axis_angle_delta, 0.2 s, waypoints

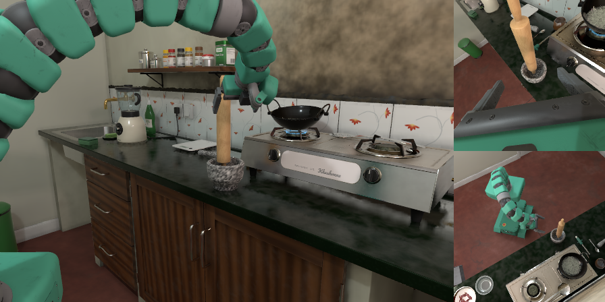R 475 530 289, -19 75 -64, 97 25 0, 110. Camera 436 -374 380, 1 97 -23, 100 -2 0

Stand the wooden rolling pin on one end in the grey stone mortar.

position: 0.0 -0.2 0.1; rotation: -0.72 0.23 0.65 0.7
